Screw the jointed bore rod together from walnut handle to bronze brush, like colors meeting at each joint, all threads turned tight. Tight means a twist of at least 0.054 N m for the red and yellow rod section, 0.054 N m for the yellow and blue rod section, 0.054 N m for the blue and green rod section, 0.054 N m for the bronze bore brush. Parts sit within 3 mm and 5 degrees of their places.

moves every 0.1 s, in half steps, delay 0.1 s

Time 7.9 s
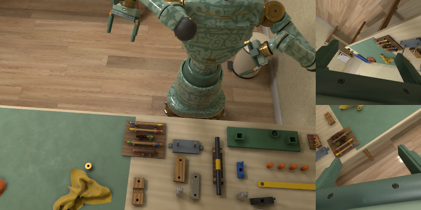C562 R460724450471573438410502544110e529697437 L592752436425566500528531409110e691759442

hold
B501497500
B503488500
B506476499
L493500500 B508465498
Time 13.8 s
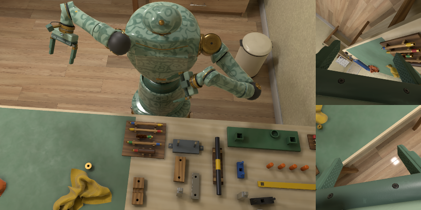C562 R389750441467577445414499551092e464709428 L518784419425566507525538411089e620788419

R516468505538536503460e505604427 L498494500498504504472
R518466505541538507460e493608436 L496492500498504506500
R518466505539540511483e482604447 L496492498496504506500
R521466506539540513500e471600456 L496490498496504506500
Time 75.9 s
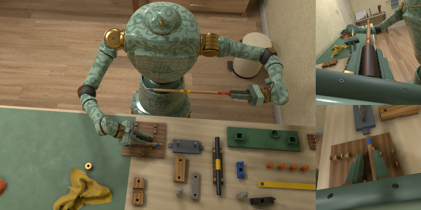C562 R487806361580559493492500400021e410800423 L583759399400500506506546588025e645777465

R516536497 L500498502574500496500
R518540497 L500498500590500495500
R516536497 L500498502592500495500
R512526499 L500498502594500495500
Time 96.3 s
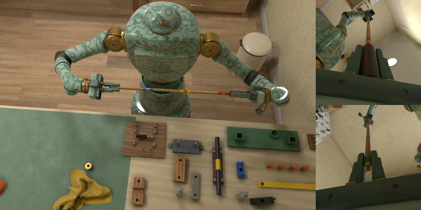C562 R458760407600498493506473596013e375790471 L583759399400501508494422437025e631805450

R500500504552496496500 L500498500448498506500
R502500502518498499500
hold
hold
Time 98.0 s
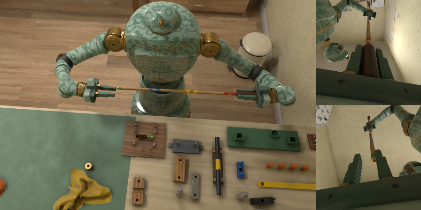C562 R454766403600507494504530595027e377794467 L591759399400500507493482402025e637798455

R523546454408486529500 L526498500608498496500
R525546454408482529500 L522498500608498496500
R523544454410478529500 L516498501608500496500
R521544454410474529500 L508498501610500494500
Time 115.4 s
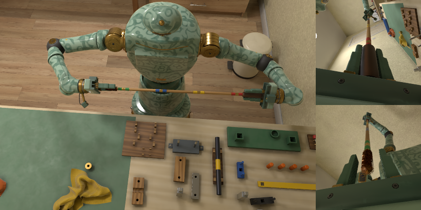C562 R454761407600499495502597524042e370773476 L598759398400501507497584446025e643784461

R500500502388502506500e508542495 L500498502612498496500
R500500502386502507500 L500498502614498497500
R500500500386502507500 L500498502612500498500
R500498500388500506500 L500498500612500496500
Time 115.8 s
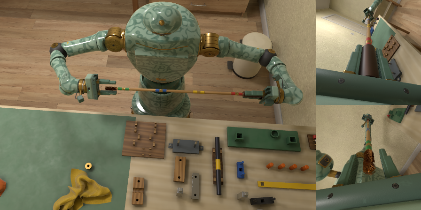C562 R454761407600499494497581441042e372781475 L598759398400501506503596529025e645778464

R500498502388500506500 L500496500614500495500
R498498502388502506500e521552486 L500496502614498497500
R500500502388502506500 L500498504612498498500
R500500502386500507500 L500498502612500496500
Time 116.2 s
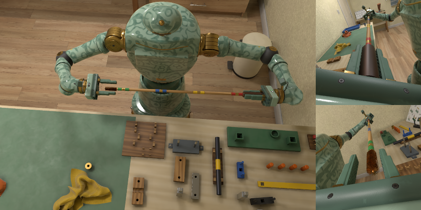C562 R454761407600499493493509401042e376794472 L598759398400501506506540591025e646774465

R500498500386500507500 L500498502614500497500
R500498500388500506500 L498498502614500497500
R500498502386502507500 L500496502612500498500
R500500502386502507500 L500496502612500496500
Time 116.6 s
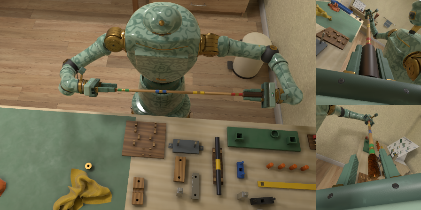C562 R454761407600499494495430429042e383805467 L598759398400502506505456590025e646772465

R500500502414500506500 L500498502588498497500
R500498500460500503500 L500498502542500501500
R500498502490500501500
L498496502500500504500
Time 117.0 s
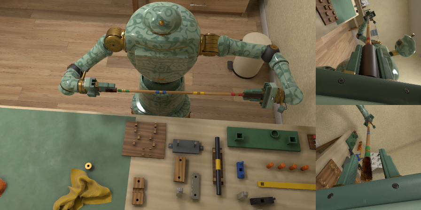C562 R454761407600499494498402483042e387810464 L598759398400502507501412548025e646771465

hold
hold
R500502496
R498506494500500498500
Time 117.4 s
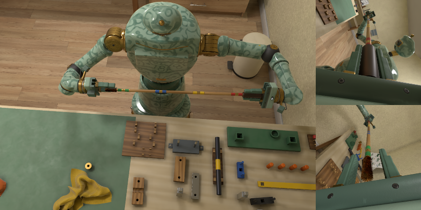C562 R454761407600499494498401483042e387810464 L598759398400502507501412548025e646771465

R498508494
R498508494500498498472 L500498502
hold
hold
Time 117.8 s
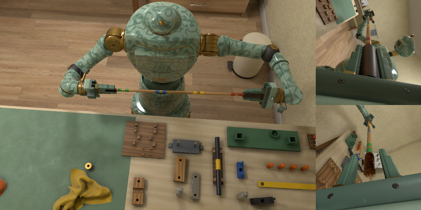C562 R454763406600497494497402483030e388811464 L598759398400502507501412548025e646771465

hold
R500498502508500499500 L500496502492500505500
R500496502550500498495 L500498502450500508500
R500494504592498497500 L500498502407502511500
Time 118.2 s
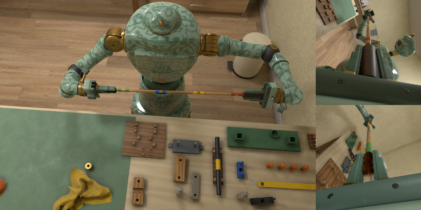C562 R454763406600497494496402481017e388811464 L598759398400502507501413550025e646771465

R500494506612498496500e468460522 L500496502388502510500e500502500
R501494508616500495500 L500496500386500511500
R501494508616500495500 L500498502384500511500
R500496506614498495500 L500498500384500511500
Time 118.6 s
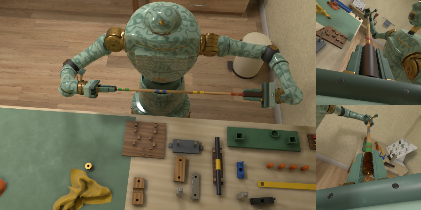C562 R454762407600498494494445417017e382803468 L598759398400502507506474596025e646772465

R500498504614498495500 L500498500384500511500
R500498504616498495500 L500496500384500511500
R500498504616498493500e473436518 L500496502384500511500e498516500
R500500502616498493500 L500498500384500511500
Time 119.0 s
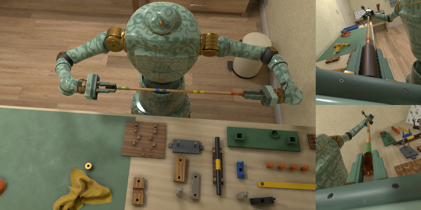C562 R454761407600498493494529404017e376793472 L598759398400502507507558581025e645775464

R500500502616496493500 L500498500384500511500
R502498502616496493500 L500498500384500511500
R502500502614496495500 L500498500384500511500
R500500504614496495500 L500498502384500511500
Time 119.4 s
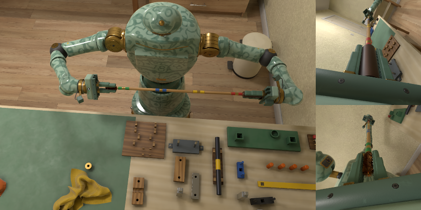C562 R454761407600498493499588452017e371779476 L598759398400501507503598518025e645778463

R500500504616498493500 L500498502384500511500
R500498504614498493500 L500498500384500511500
R500498502614496493500 L500498500386500511500
R500500500616496493500 L500498500386500511500
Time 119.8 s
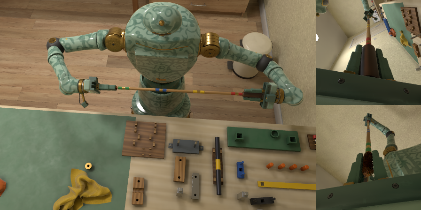C562 R454761407600498493505588547017e370771477 L598759398400501507495568427025e642786460

R500500502616498493500 L500498500384500511500
R500498504616498493500 L500498502384500511500
R500498502616496493500 L500498502384500511500
R500498502612496494500 L500498500386500509500
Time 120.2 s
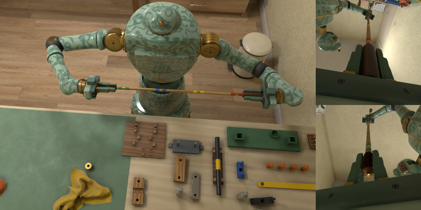C562 R454761407600498493507520598017e370769477 L598759398400501508492487401025e639794455

R500500502602498494500 L500498500396500508500
R502500504586498496500 L500498502412500509500
R502498502552498496500 L500496502448498506500
L500496500482498505500
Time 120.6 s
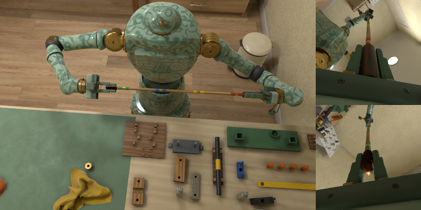C562 R454761407600499493505447585018e370768477 L598759398400502508494422438025e636798452

hold
R500500502502498500500 L500498500
hold
hold
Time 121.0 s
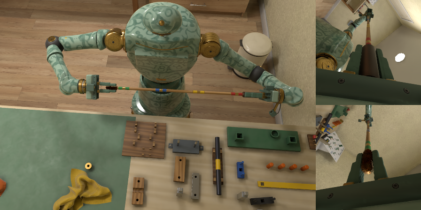C562 R454761407600498493505440580017e370769477 L598759398400502508494418444025e636798452

R500498504
hold
hold
L500496498
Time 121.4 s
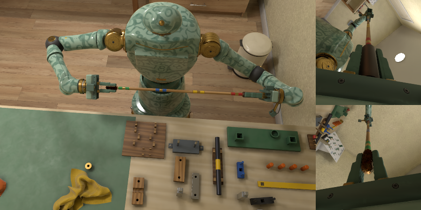C562 R454761407600499493505440580017e370769477 L598759398400502508494418444025e636798452

hold
hold
hold
R500500502502500500523
hold
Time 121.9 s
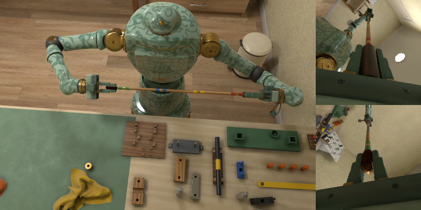C562 R454761407600498493505440580017e370769477 L598759398400502508494418443025e636798452

R500498502500498500500
hold
R488498501486500501500
R466498505462500503500
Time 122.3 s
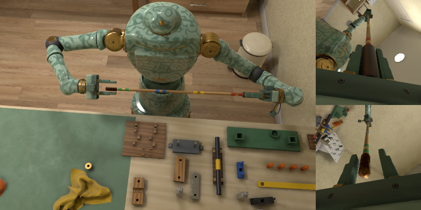C562 R454761407600498494504440580040e370769477 L598759398400502507495417444025e636798452

R450496506440500505500
R442492504422500506500
R452484504409500511500
R472476504403498517500
